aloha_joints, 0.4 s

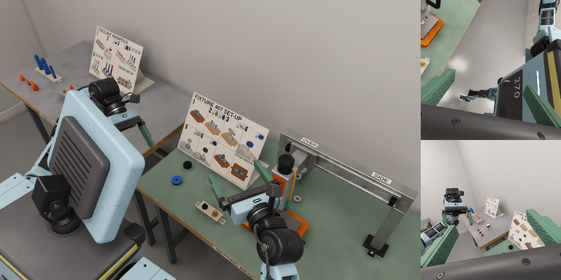R joints 87 99 -34 121 -23 42 -30, 324 -305 605, 55 83 0, 83 -55 -3, 110. L joints 96 29 -40 107 -57 89 9, 327 46 484, -25 -74 -63, -93 0 36, 110. Torso joints 506. Base. Camera -133 -566 1248, 57 41 -71, 56 -83 -3
[1.672, 0.508, -0.696, 1.860, -0.992, 1.561, 0.157, 1.00, 1.520, 1.733, -0.596, 2.108, -0.396, 0.730, -0.531, 1.00, 0.506, 0.000, 0.000, 0.000]

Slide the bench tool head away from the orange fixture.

[1.671, 0.508, -0.696, 1.860, -0.992, 1.561, 0.156, 1.00, 1.548, 1.621, -0.730, 2.164, -0.192, 0.333, -0.709, 1.00, 0.506, 0.000, 0.000, 0.000]
